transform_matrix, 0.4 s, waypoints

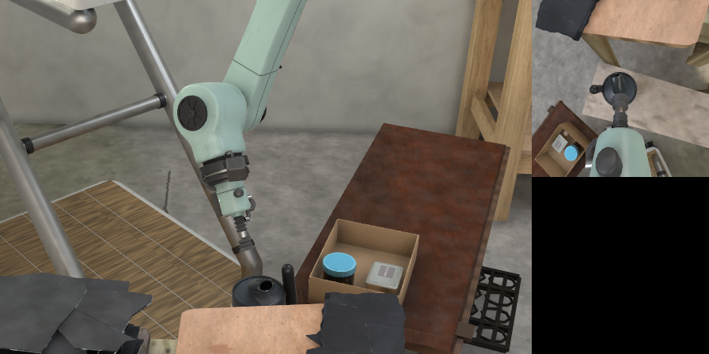R 782 -253 267, 58 -15 -80, -26 -97 0, 40. Camera 1446 -870 909, -62 60 -50, 69 72 2
matrix: 0.775 -0.258 0.577 0.782 -0.207 -0.966 -0.154 -0.253 0.597 -0.001 -0.802 0.267; gripper: 0.040

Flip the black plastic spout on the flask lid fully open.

matrix: 0.775 -0.258 0.577 0.788 -0.207 -0.966 -0.154 -0.252 0.597 0.000 -0.802 0.260; gripper: 0.000
